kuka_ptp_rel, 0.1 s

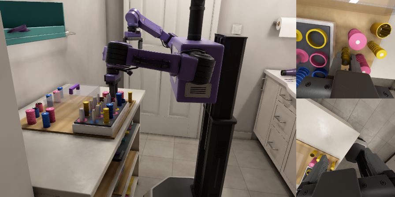R joints 157 88 53 123 45 152 -149, 353 -372 1062, 0 0 -100, -83 -55 0, 94. L joints 98 2 77 86 -53 -94 98, 433 -94 865, 0 0 -100, -20 -98 0, 22. Torso joints 686. Camera 254 1028 1266, -1 -94 -34, -100 -1 4

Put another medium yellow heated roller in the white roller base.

L: PTP_REL {A1 1.91, A2 0.96, A3 0.60, A4 0.97, A5 2.16, A6 -1.14, A7 -0.23}
L: GRIP(12.4)
